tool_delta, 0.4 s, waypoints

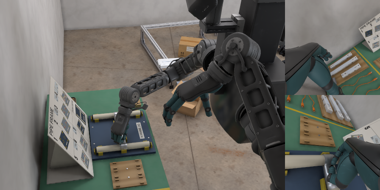R -70 1051 1111, 0 100 1, -43 1 -90, 0, tips 17 33 107, 19 53 108, 7 44 74, -10 40 66. L 136 552 695, 0 100 0, 99 0 17, 96, tips 15 12 123, 21 -106 124, 4 -106 125, -13 -107 122. Base. Camera 1848, 1 58 82, 100 -2 0

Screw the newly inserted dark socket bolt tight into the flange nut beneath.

R500496504501502607499t501505499i500498498m500500497r500500497 L500501500 B500500500
